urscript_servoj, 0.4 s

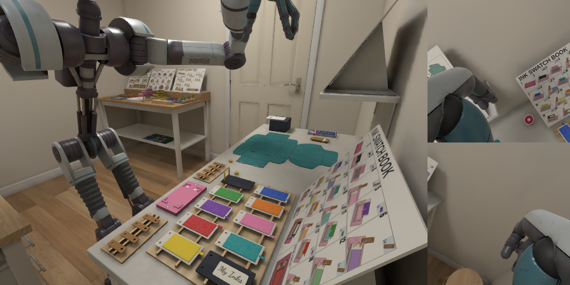R joints 36 146 -44 105 -8 35 134, 468 -685 489, 0 0 -100, 100 0 0, 36, tips 23 19 141, 23 97 143, 8 55 93. L joints 103 53 -46 118 68 -105 51, 660 239 495, 0 0 -100, -100 0 0, 119, tips 22 14 152, 30 -130 154, 6 -130 154. Torso joints 482. Base. Camera 906 -455 412, -51 78 -36, 84 54 -2
servoj([0.6312, 2.5567, -0.7736, 1.8360, -0.1438, 0.6134, 2.3311]) # right
rq_move(177) # right
set_thumb([0.023, 0.019, 0.141]) # right
set_index([0.023, 0.097, 0.143]) # right
set_middle([0.008, 0.055, 0.093]) # right
servoj([1.7920, 0.9163, -0.7955, 2.0519, 1.1837, -1.8355, 0.8959]) # left
rq_move(0) # left
set_thumb([0.022, 0.014, 0.152]) # left
set_index([0.030, -0.130, 0.154]) # left
set_middle([0.006, -0.130, 0.154]) # left
set_torso([0.482])
set_base([0.000, 0.000, 0.0000])

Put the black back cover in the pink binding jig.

servoj([0.6512, 2.5296, -0.7782, 1.8468, -0.1414, 0.6033, 2.3132]) # right
set_middle([0.008, 0.054, 0.093]) # right
servoj([1.7928, 0.9155, -0.7955, 2.0520, 1.1839, -1.8363, 0.8965]) # left
set_base([0.000, 0.000, 0.0001])
